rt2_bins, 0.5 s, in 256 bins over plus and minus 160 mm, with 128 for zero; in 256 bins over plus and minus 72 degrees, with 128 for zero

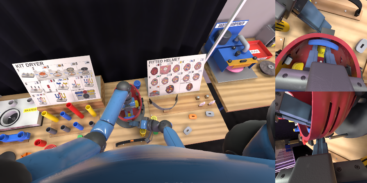R 336 -3 110, 34 82 -46, 9 -51 -85, 0. L 393 3 118, -38 -5 -92, -7 100 -3, 20. Base. Head -8 61. Camera 95 -9 965, 48 -7 -88, -14 -99 0

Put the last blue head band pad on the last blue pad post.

0 117 125 128 128 128 128 255 144 129 132 128 128 128 200 128 128 128 128 128
